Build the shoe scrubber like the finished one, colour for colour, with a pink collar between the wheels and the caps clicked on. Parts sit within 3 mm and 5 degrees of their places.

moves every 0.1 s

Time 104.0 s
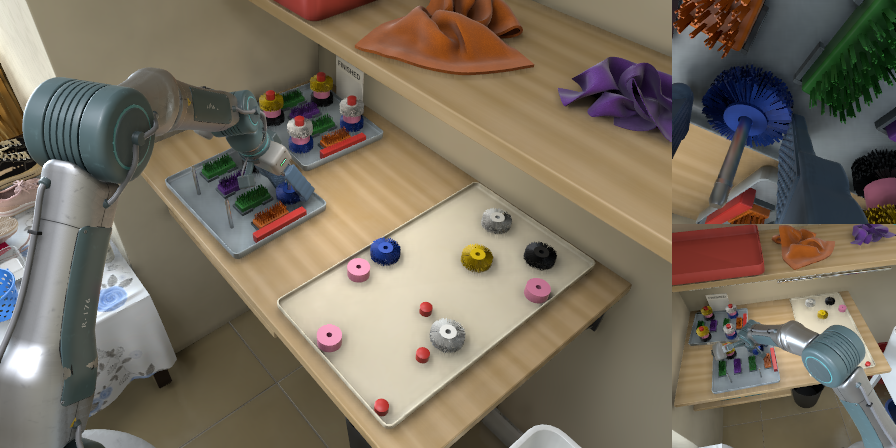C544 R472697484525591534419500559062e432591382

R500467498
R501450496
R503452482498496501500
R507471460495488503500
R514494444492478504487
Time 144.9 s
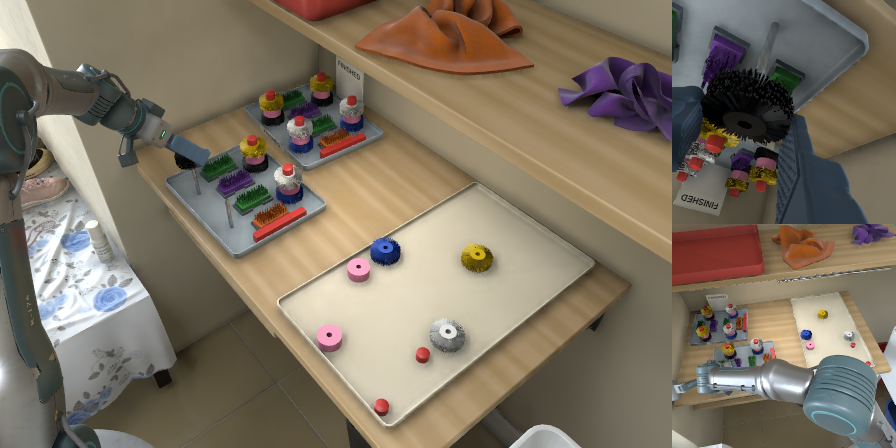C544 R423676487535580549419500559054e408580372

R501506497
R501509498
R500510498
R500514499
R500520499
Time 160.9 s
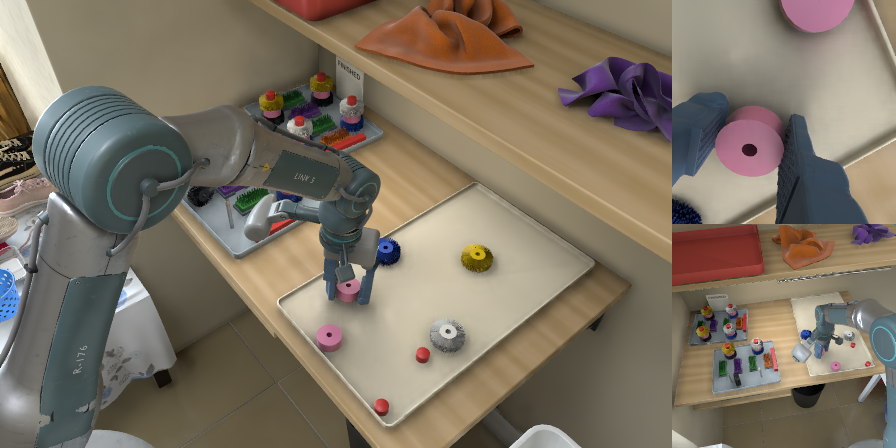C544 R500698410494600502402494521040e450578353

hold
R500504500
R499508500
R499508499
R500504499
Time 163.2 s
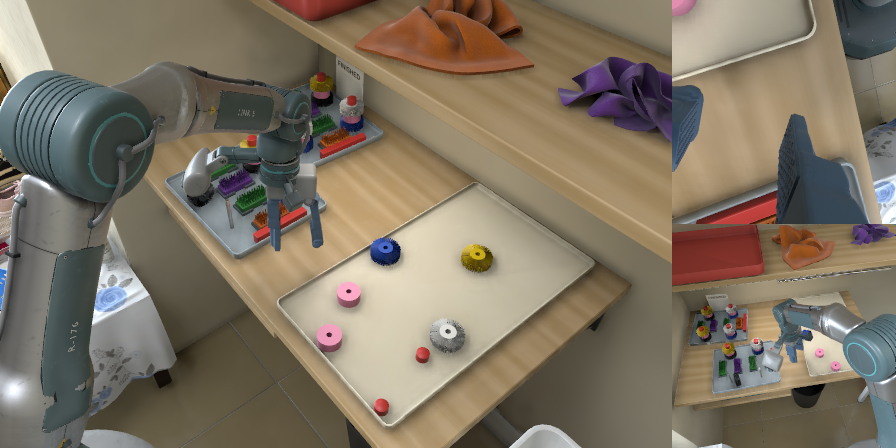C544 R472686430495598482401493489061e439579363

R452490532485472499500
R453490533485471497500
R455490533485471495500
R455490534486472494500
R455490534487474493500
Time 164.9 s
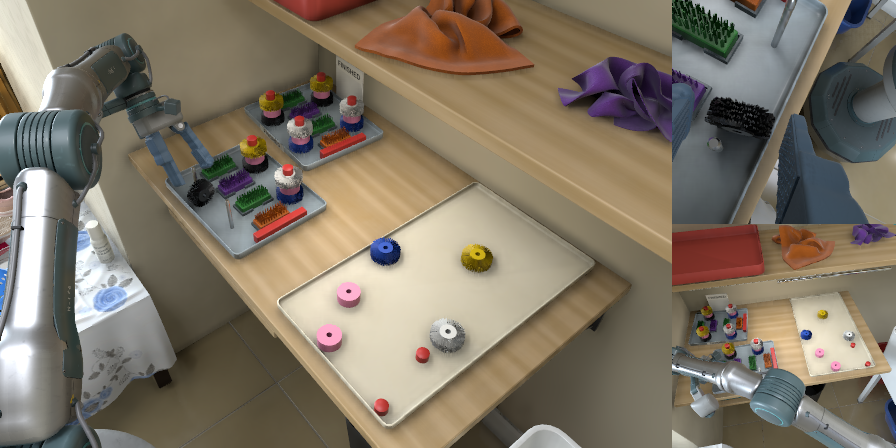C544 R424684469538582457435490425061e406614403

hold
R501498498
hold
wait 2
R501506497506499503500
R501513496512499505500
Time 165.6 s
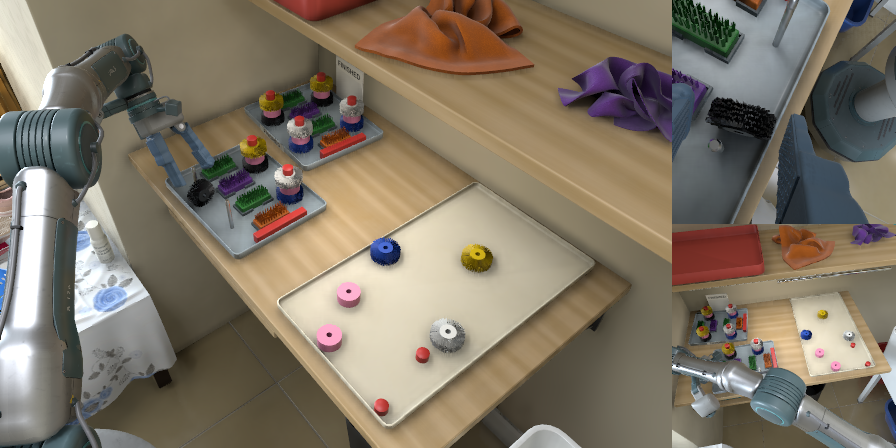C544 R424685469537584460436492424061e407611402

R502515496513500505500
R500516498509500504500
R500516499
R500513499
R500509499501500500500
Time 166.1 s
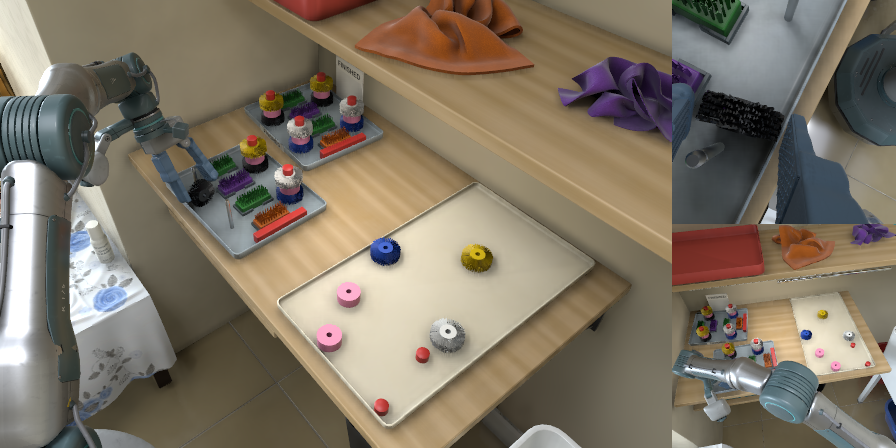C544 R425694468533590471436498423061e409604397

R500505498
R499502498
hold
hold
R500498499500500500482
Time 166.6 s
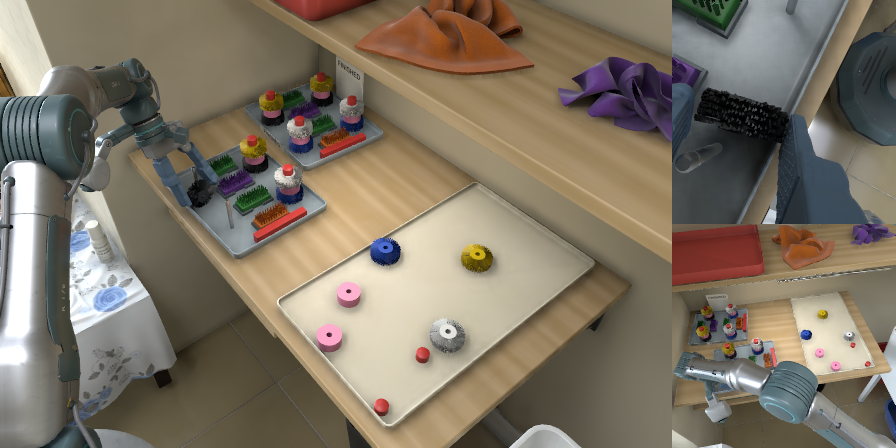C544 R425696468533590472436499423061e408604397

hold
hold
hold
hold
hold
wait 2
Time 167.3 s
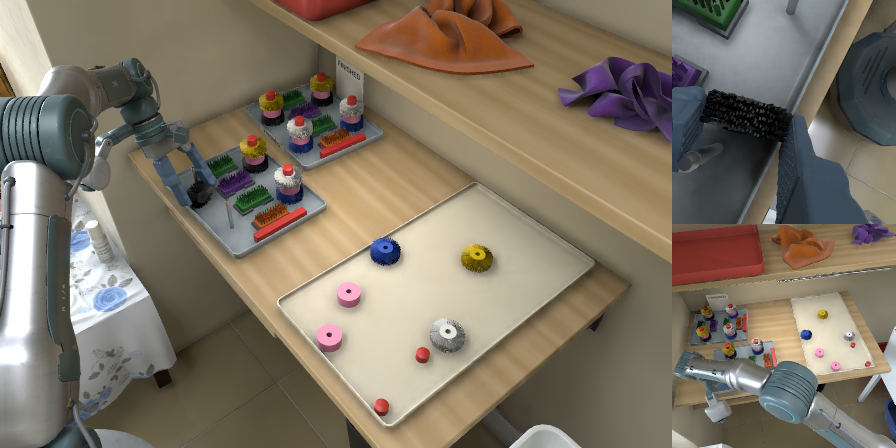C544 R425696468533590472436499423053e409604397

R500490498
R500480498
R502463497
R506452493
R517450484
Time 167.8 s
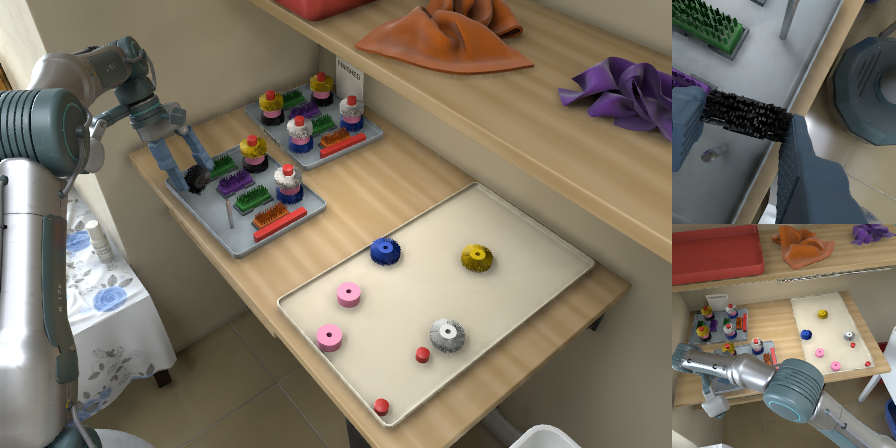C544 R426682467533590472436499423053e409599393

R528459475
R538476467500498500500
R543492462500497499500
R545503460500497499500
R544508460500497499500
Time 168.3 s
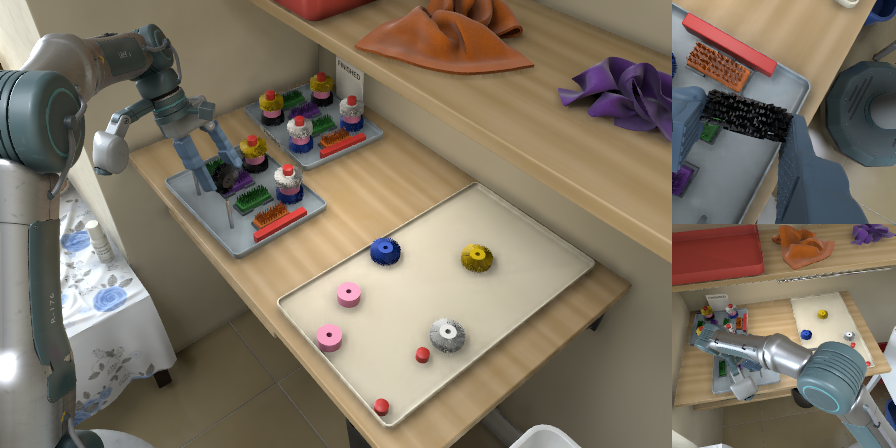C544 R446672449534590474439500421053e417584376

R544511460500497499500
R543513461500497499500
R540521464
R535529469500499499500
R525534478
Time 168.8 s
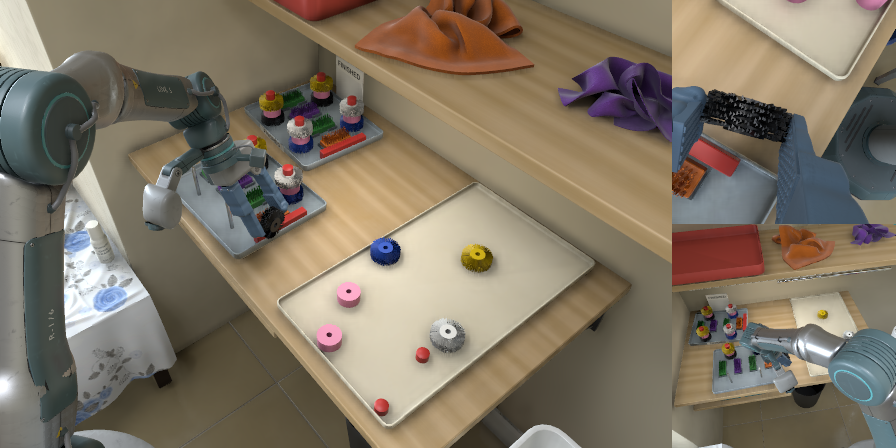C544 R466681431536590475442500418053e425577366

R514532487
R506525493
R502515497
R500506498
R499501499
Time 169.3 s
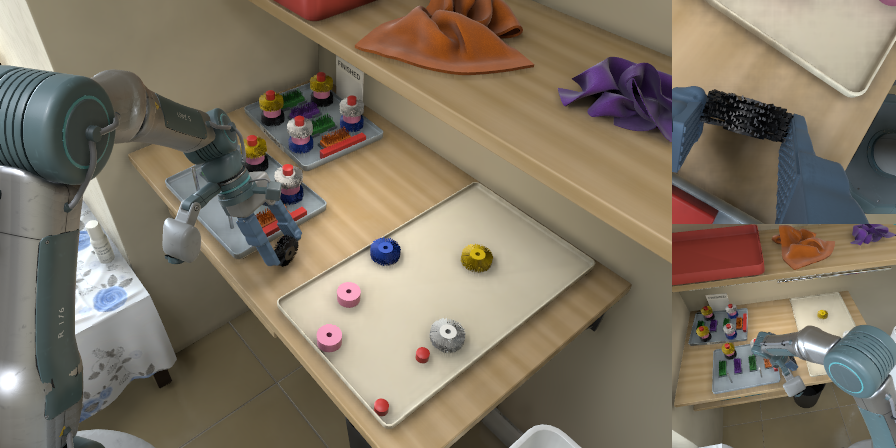C544 R472695426536590475443500418053e428580369

hold
hold
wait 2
R500502499
R500506499
R500507499
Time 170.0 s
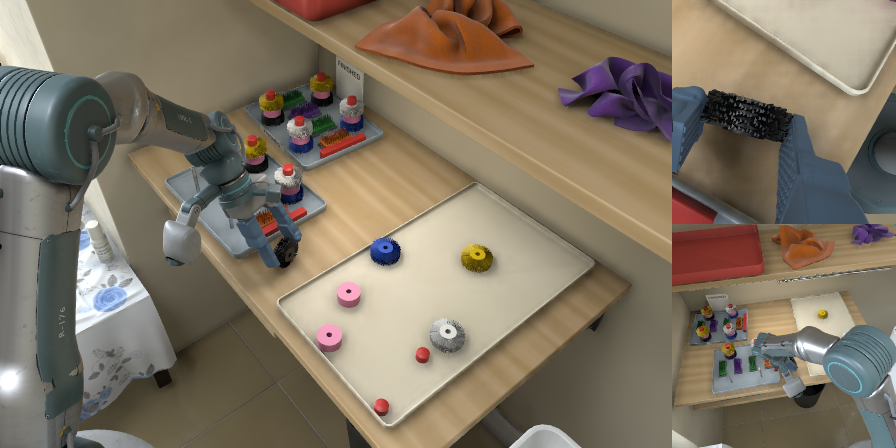C544 R472696426536590475443501418053e428580370

R500504499
hold
hold
hold
R499499499501500501511
R499499498
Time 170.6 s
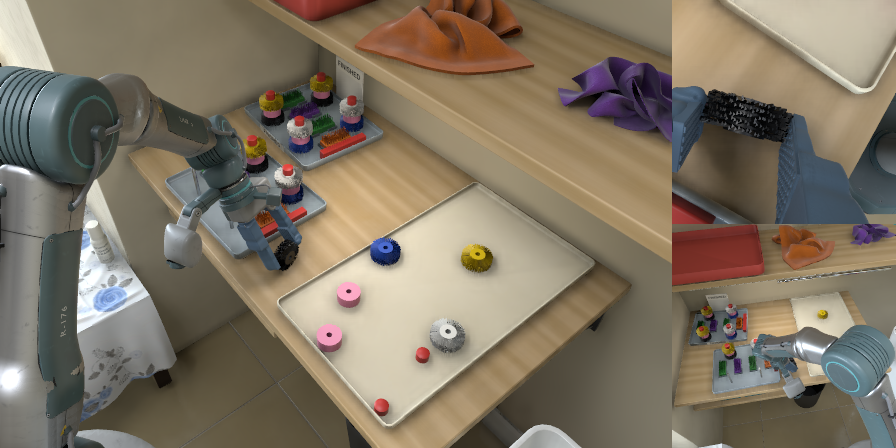C544 R472698427536590476443501418053e428581370

R500499498500500500500
hold
hold
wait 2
R499499498
R498499497
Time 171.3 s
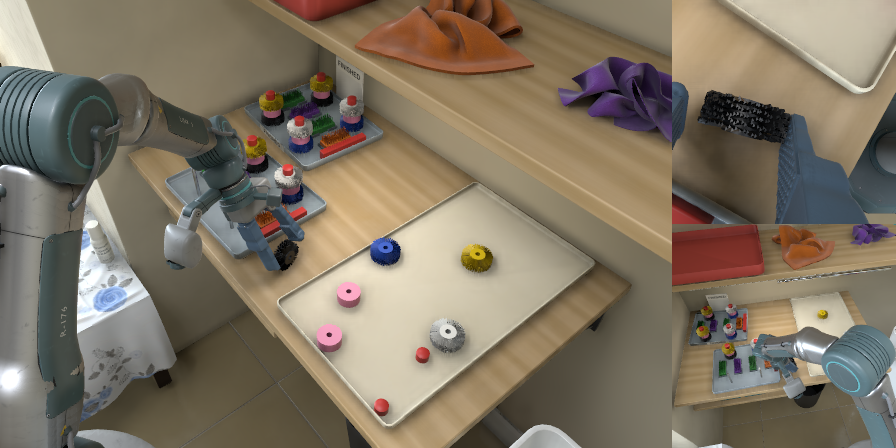C544 R472698426536590475443501418064e428581370

hold
R499498497502500503500
R500498497506500509500
R500498497511500517500
R500498498517500525500
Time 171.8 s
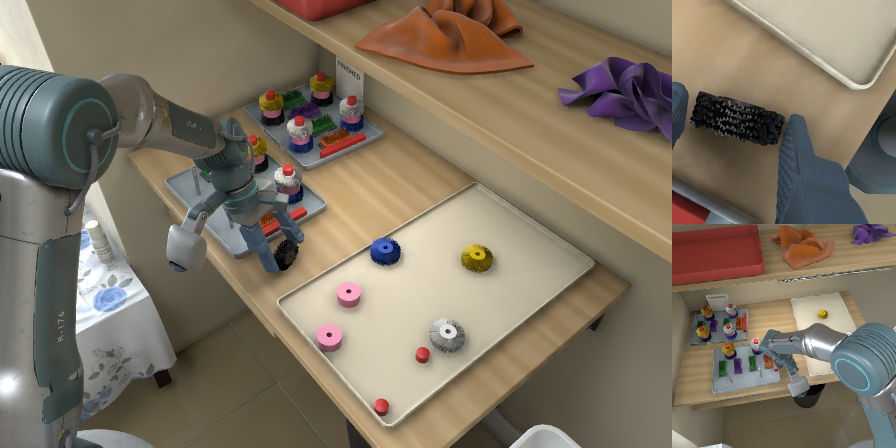C544 R471698425524596483443500418064e430578365

R501498498521500530500
R502498497523501533500
R502499498523501534500
R501500499523500533500
R501500500522500530500
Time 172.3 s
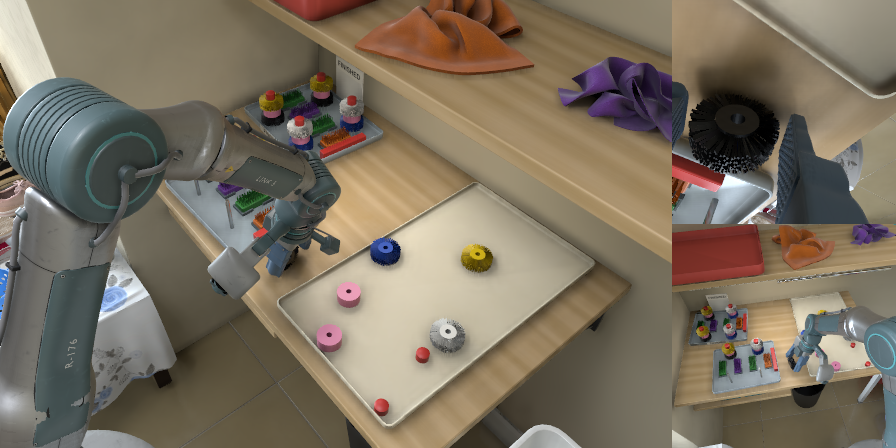C544 R472698424467592522443500418064e446577355

R500500500519501527500
R500500500515501521500
R499500500510500513500
R499499499505500507500
hold
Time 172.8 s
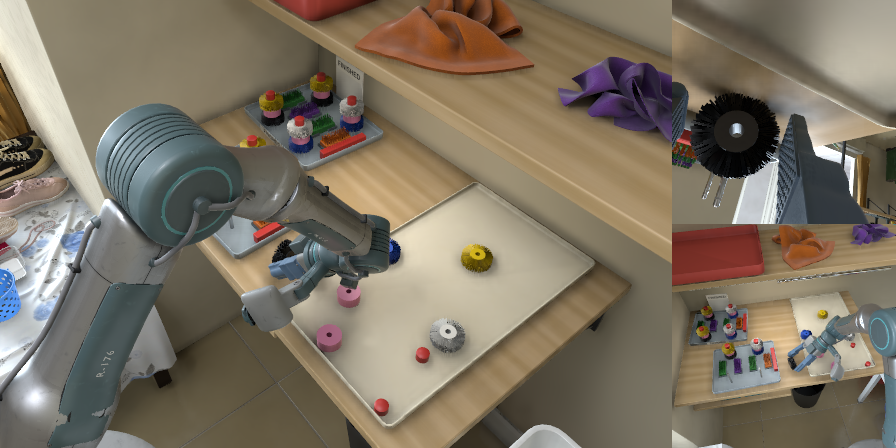C544 R472699424441569542442501418064e461585355

hold
hold
hold
R499499500
R498499500
hold
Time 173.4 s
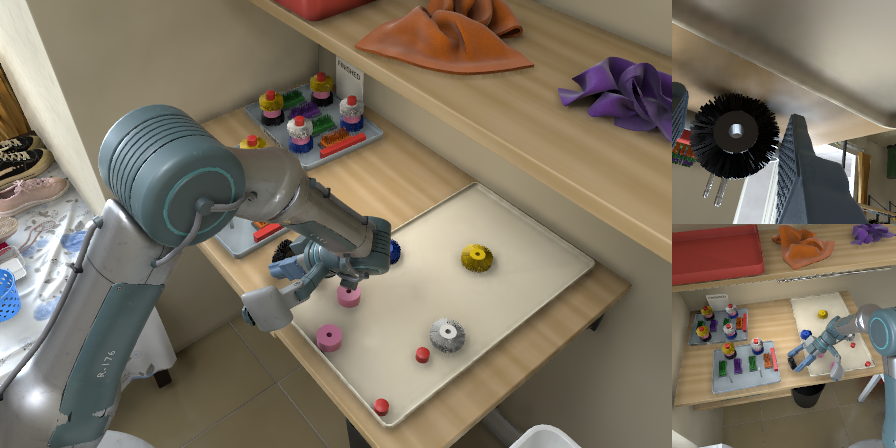C544 R472699425441569542442500418064e461585355

hold
hold
R501500501
R502500501
R501500501
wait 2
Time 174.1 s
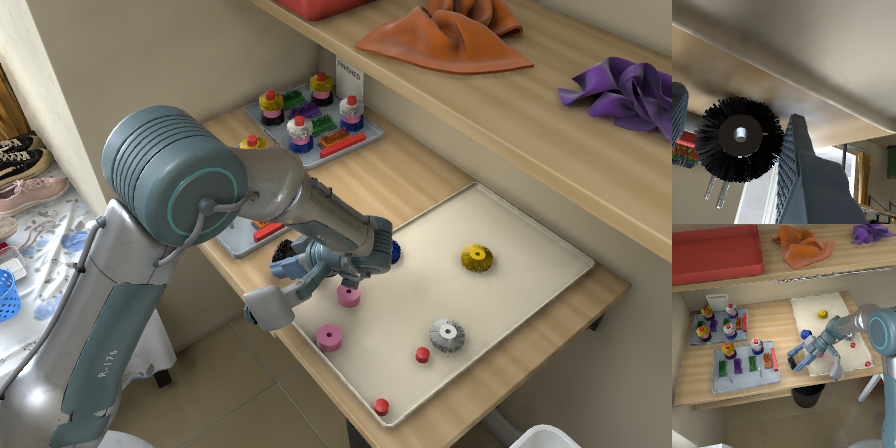C544 R473699425441569542442500418064e461585356

R499499499501500500479
hold
R500499499500500500500
hold
hold
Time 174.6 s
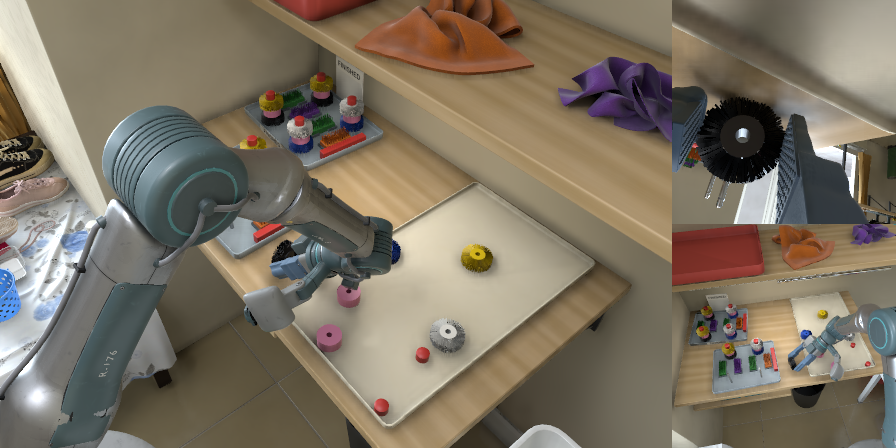C544 R473699425441568542442501418053e461585356

hold
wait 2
R499489499
R498477500
R494460504
R489450511499499499500
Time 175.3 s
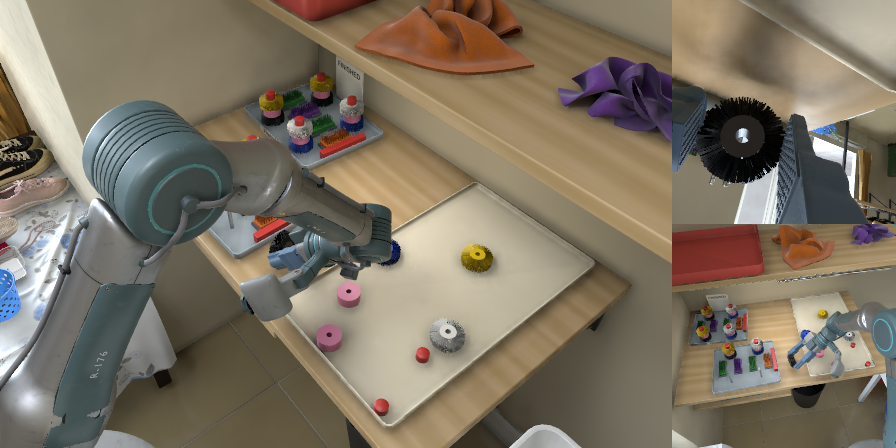C544 R472690426441569543442501419053e457581353

R478454522495493492500
R468467531491487484500
R464483535488481475500
R467493534487476468500
R471497533489475463500
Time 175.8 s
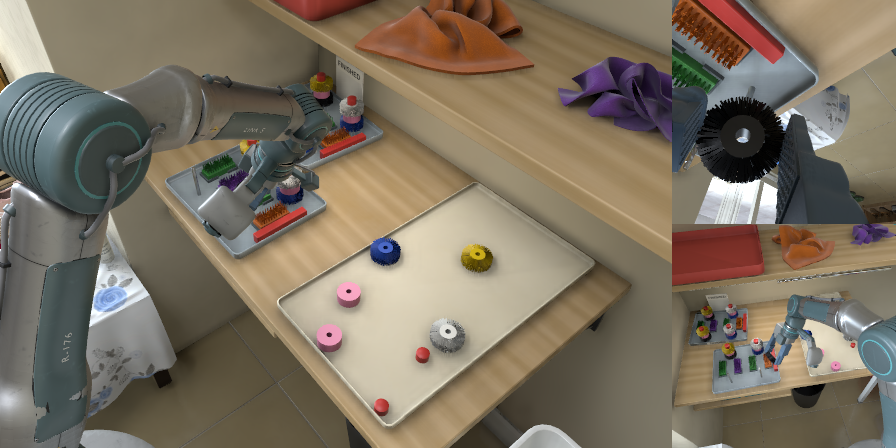C544 R457676442462591514467500406053e438576358

R474498532492475462500
R476498531496475461500
R477497533499475461500
R476495535504474461500
R474496537507475462500
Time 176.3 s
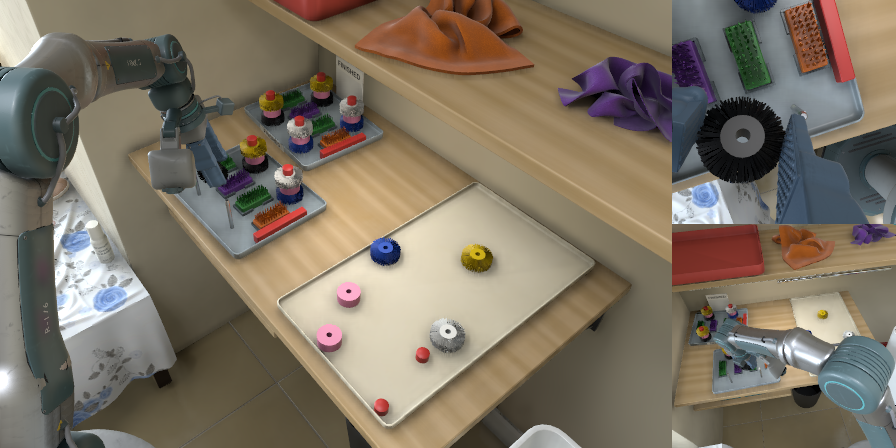C544 R443674461529595504513500401053e417579369

R474497535508478468500
R477500530508482475500
R485504520506488483500
R492505510504493490500
R498503503502497496500
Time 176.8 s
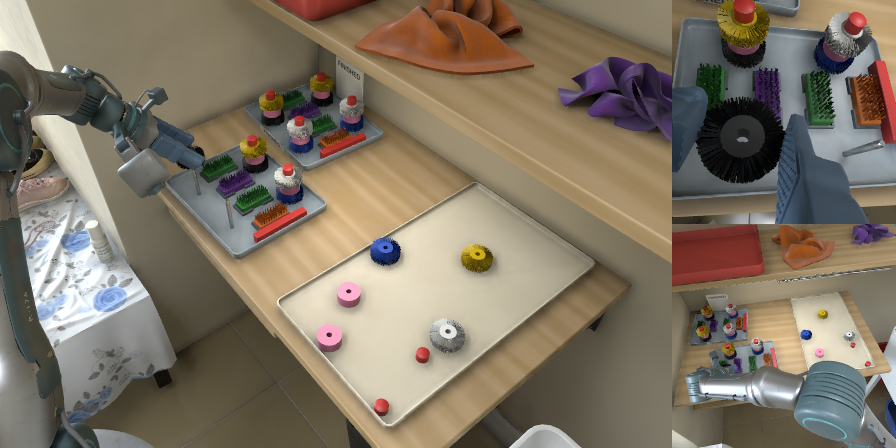C544 R432675475561574527541500409053e404583375

hold
hold
R500499498
hold
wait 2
R501499498
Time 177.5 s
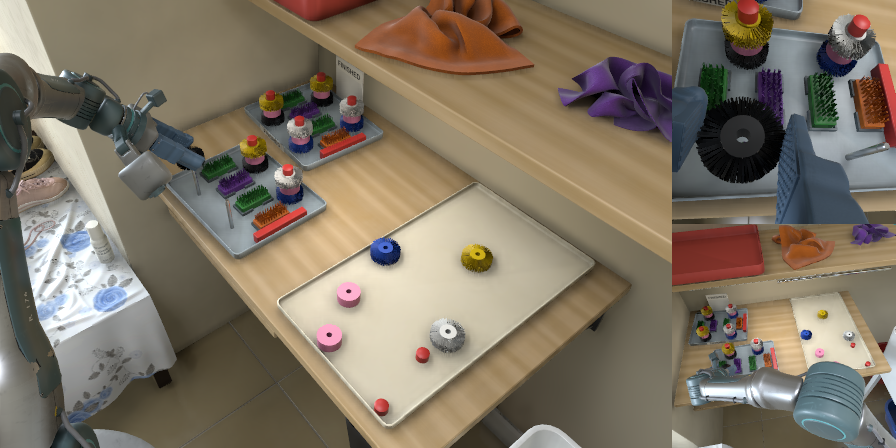C544 R432676476561574528541500409053e404583375

hold
hold
hold
R500502498
R500506498
R500509499
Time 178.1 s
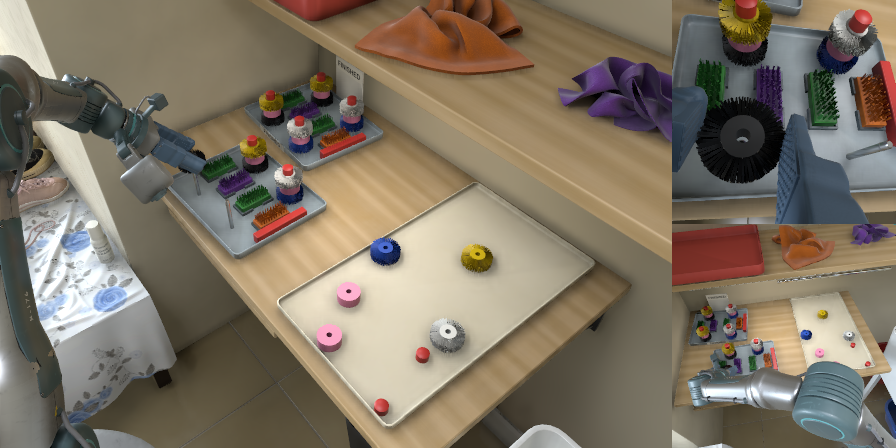C544 R433678475561574528541500409053e404583375

R499510499
R499515499
R500520498
R500525498
R500527499
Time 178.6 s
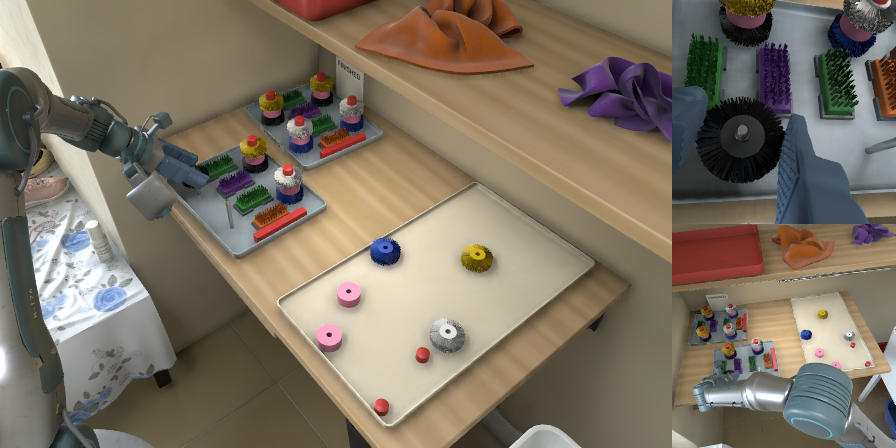C544 R433689475561574528541500409053e404586379

R500524499
R500518499
R500511498
R500506498
R500502499
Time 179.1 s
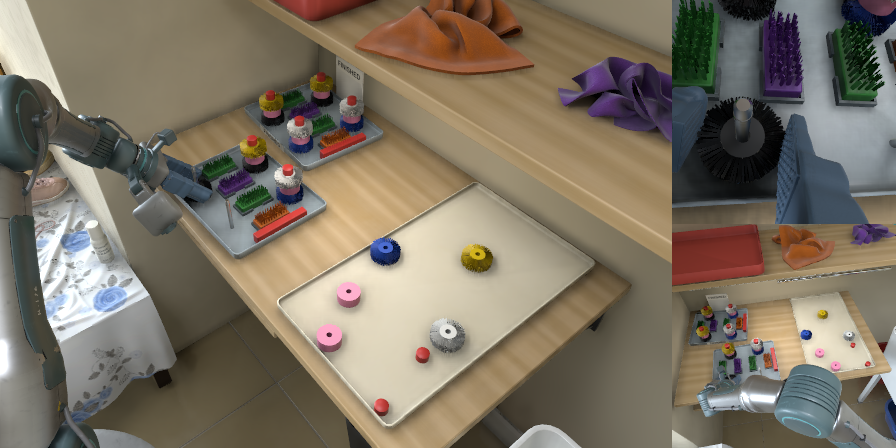C544 R433697475561574528541500409053e403590384

hold
hold
R499499499501499500511
hold
R500499499500500500500
hold
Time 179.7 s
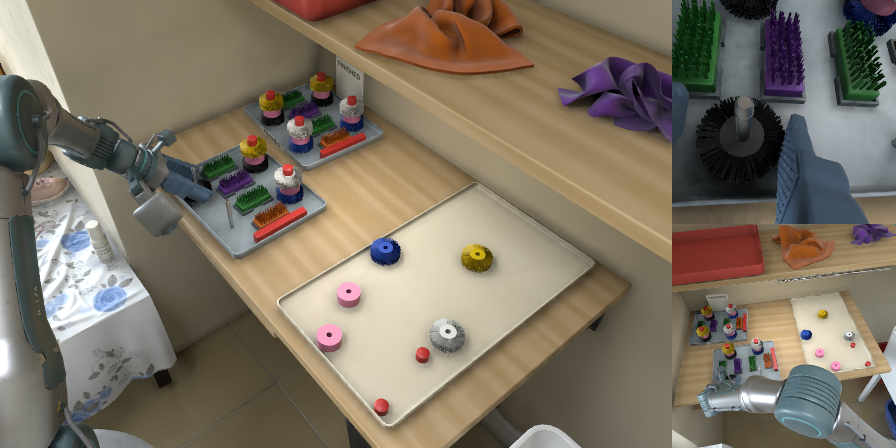C544 R432697475561574528542500409064e403590384

R500499498
R500498497
R500498497
hold
hold
hold
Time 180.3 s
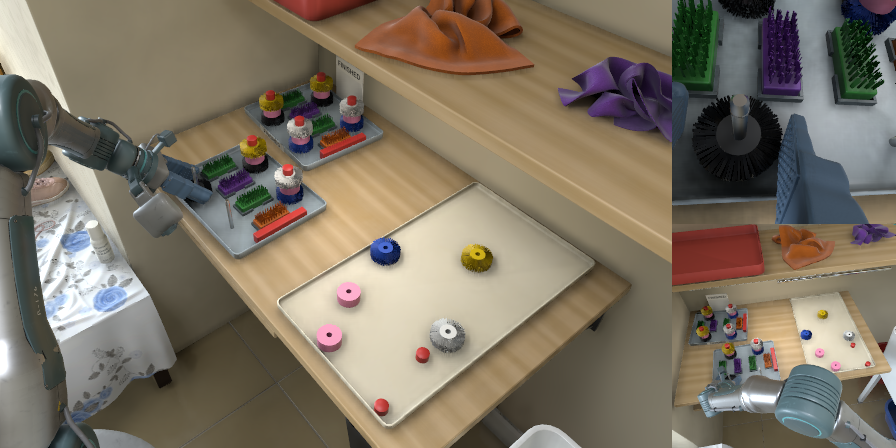C544 R433697475561574528541500409064e403590383

R500490499
R501479498
R503462496
R508450492
R519451481500501501500
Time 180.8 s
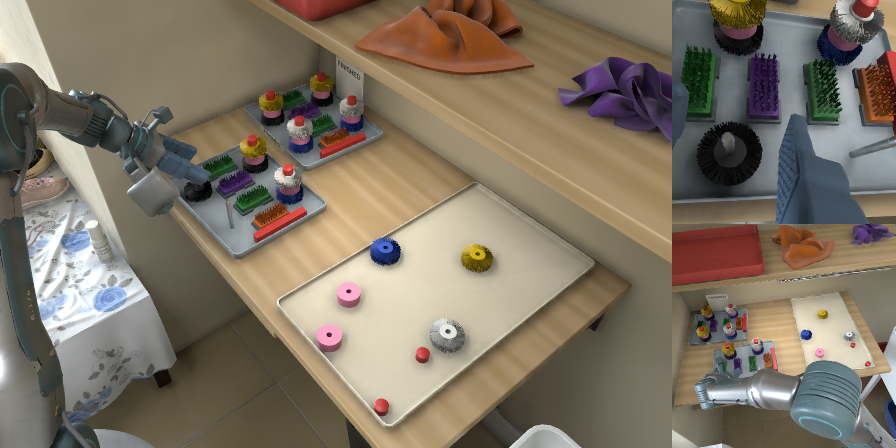C544 R434683473561574528542500409064e405583376

R530463471499501502500
R539481463498503505500
R543498459496505509485
R544508457495506512500
R543511457495507513500
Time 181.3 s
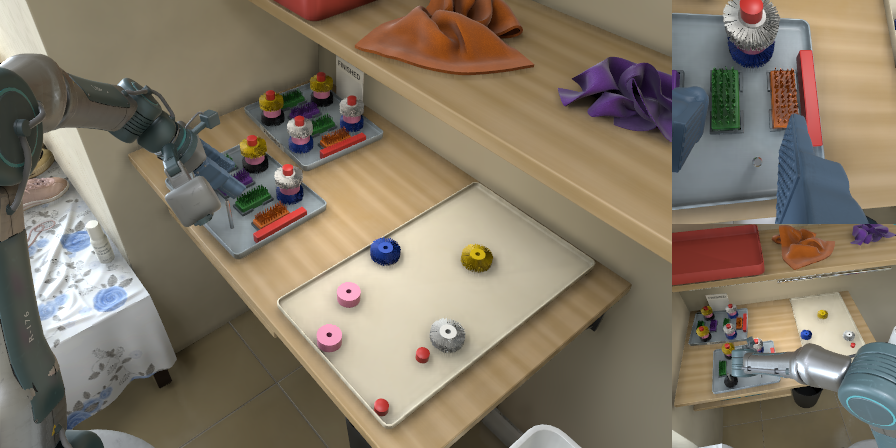C544 R457677452551584520535501406049e415573359

R542512457495507514500
R541512457494507514500
R542511457495508515500
R542511457495508516500
R542511457496507515500
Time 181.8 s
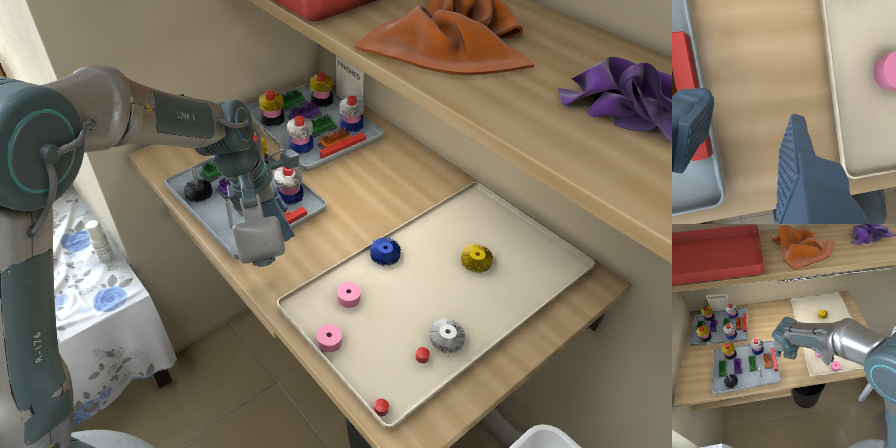C544 R480683429527596507522501402049e428571352

R541512458496507515500
R541511459497507514500
R540510460498506512500
R535509464498505510500
R529507471498504508500
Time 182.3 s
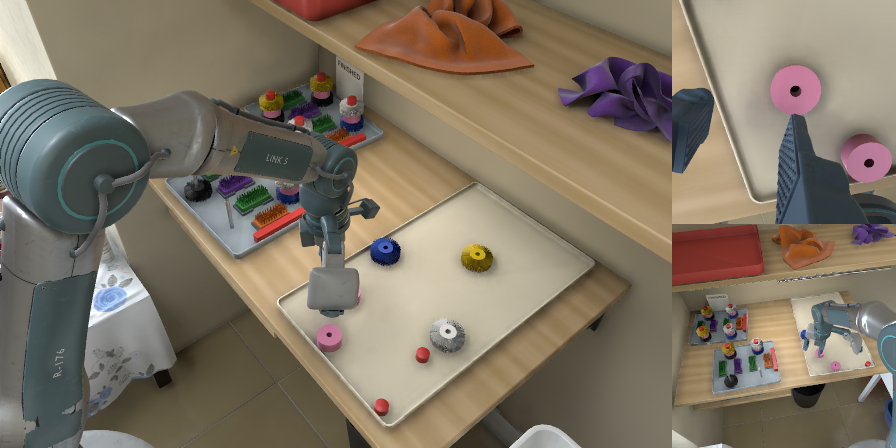C544 R500690409504600502511501401049e442573349

R520505480499502504500
R512502487499501502500
R504500494
hold
hold
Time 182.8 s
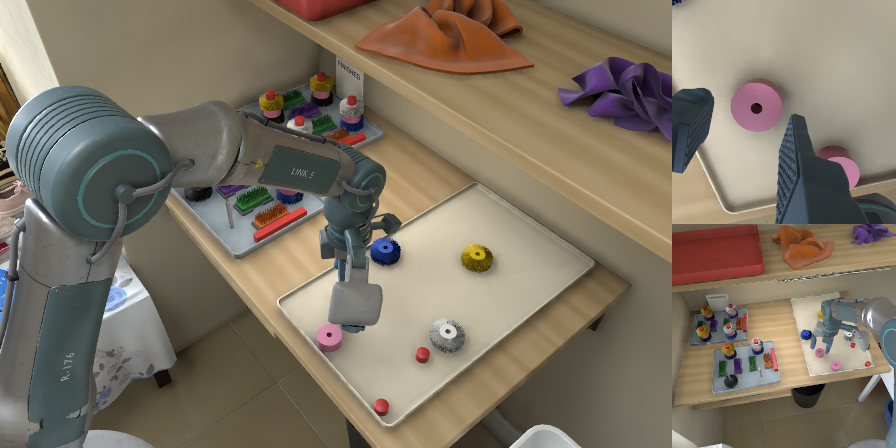C544 R505691404500600501510501400049e447575348

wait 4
R499499500
hold
hold
hold
R501509500
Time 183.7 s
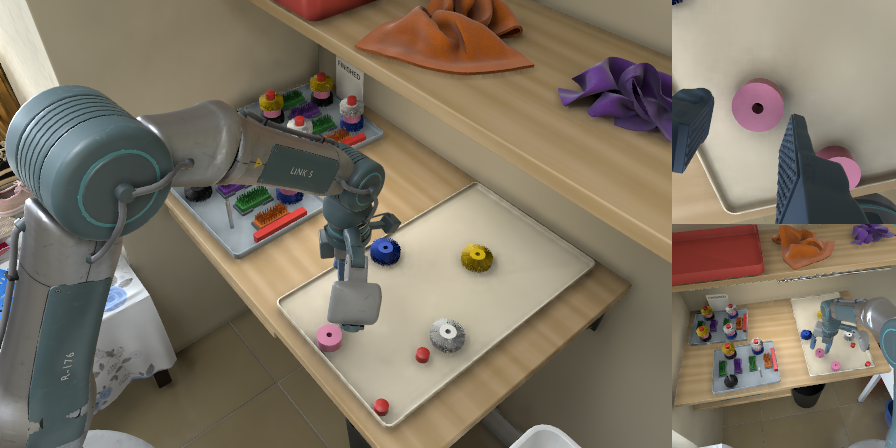C544 R505691404501600500510500400049e447575348

R502519500
R502520501
R501514501
R499509500
R499506500
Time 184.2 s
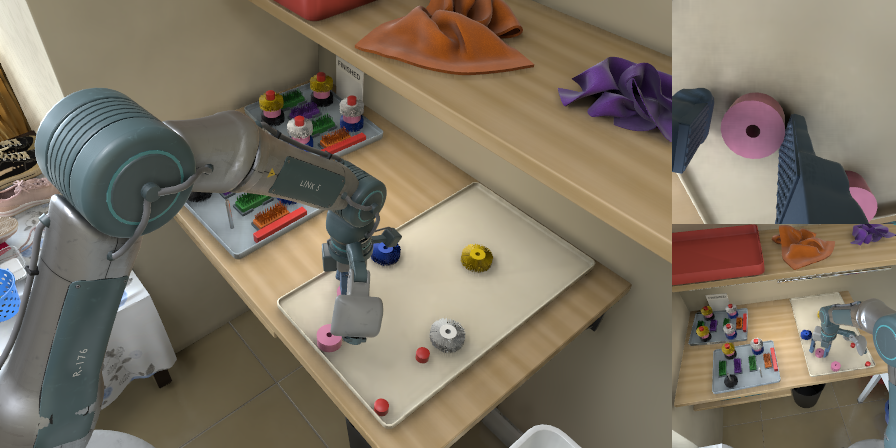C544 R506700405500600500510500400049e451578352

R499503500
hold
hold
R500499499500501500481
hold
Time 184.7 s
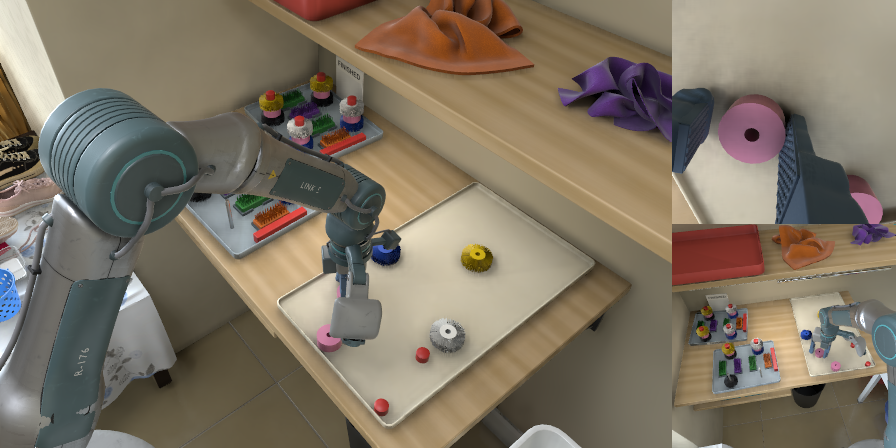C544 R506701405500600500509500400049e451578352

hold
hold
hold
hold
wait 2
R499488499
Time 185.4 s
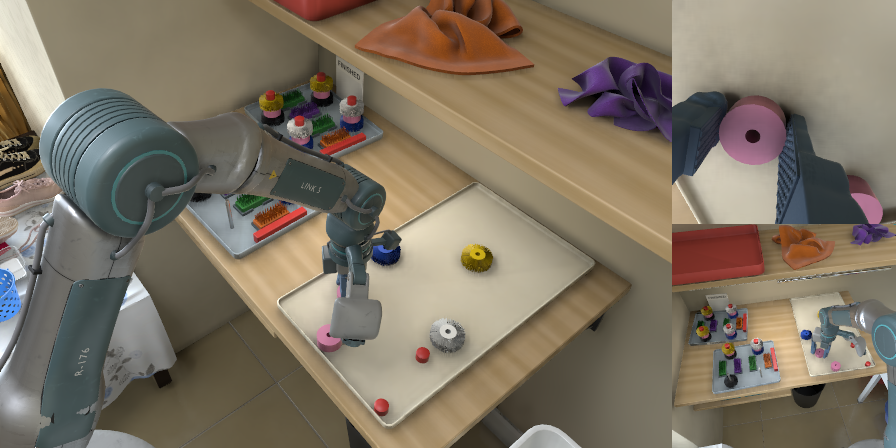C544 R506701405500600500509500400041e451578352

R498476500
R492459506
R484450513500499500500
R471456525500498500500
R460471536500497500500
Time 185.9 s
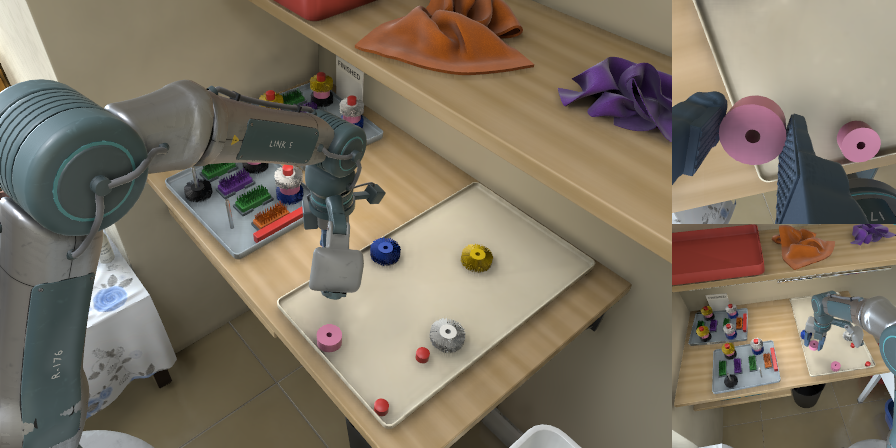C544 R497680413501600500510500401041e442573348

R453486542500496501500
R450495544501494501500
R450499544501493501500
R449500544501493501500
R450500544501492501500
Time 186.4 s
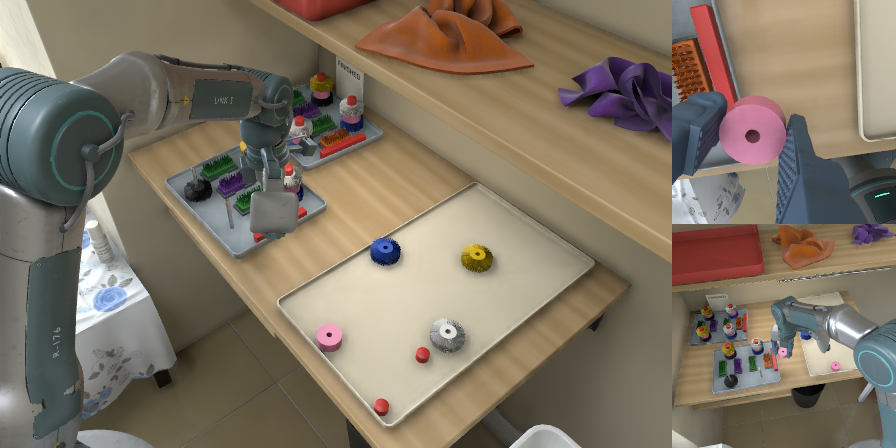C544 R473678435501600500520500402041e434575357

R450500544501492501500
R450500544501492501500
R450500544501492501500
R450500544501493501500
R451500543501493501500
